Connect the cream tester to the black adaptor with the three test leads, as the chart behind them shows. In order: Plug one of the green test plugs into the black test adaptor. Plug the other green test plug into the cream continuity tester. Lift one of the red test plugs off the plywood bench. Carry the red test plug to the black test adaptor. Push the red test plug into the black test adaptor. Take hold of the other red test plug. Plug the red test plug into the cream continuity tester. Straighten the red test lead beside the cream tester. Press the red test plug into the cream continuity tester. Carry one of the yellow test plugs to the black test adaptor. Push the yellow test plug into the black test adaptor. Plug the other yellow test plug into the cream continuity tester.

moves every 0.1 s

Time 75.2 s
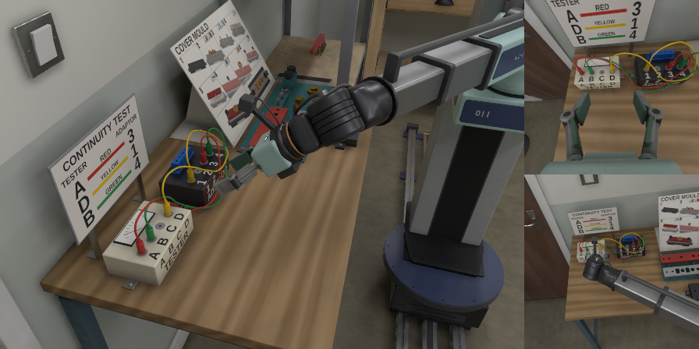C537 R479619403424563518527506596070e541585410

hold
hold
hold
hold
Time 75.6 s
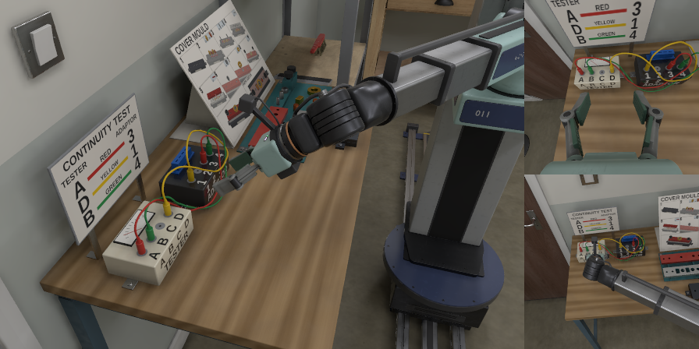C537 R479619403424563518527506596070e541585410

hold
hold
hold
hold
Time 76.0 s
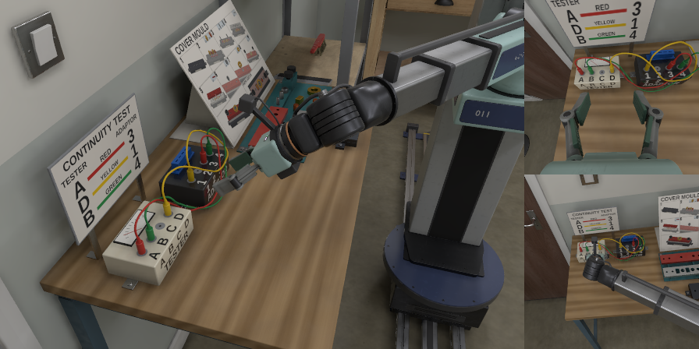C537 R479619403424563518527506596070e541585410

done
